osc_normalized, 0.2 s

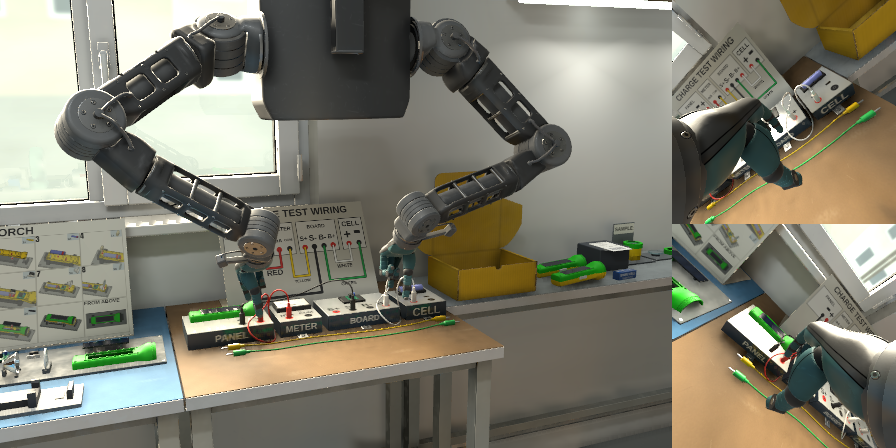R 53 -205 123, -14 15 -98, -99 -9 12, 48, tips 15 4 124, 15 90 125, 6 44 75, -10 40 66. L 54 137 120, -1 -7 -100, 100 -1 -1, 48, tips 15 -3 124, 15 -90 125, 7 -43 74, -10 -40 66. Base. Camera 1320 -422 543, -93 30 -19, 31 95 -2

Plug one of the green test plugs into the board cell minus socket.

[0.040, -0.010, -0.070, -0.206, -0.037, -0.038, 0.00, 0.000, 0.000, 0.000, 0.000, 0.000, 0.000, 0.000, 0.000, 0.000, 0.000, 0.000, 0.000, 0.017, 0.150, -0.074, 0.195, -0.005, 0.001, -0.01, 0.000, 0.000, 0.000, 0.000, 0.000, 0.000, 0.000, 0.000, 0.000, 0.000, 0.000, 0.000, 0.000, 0.000, 0.000]
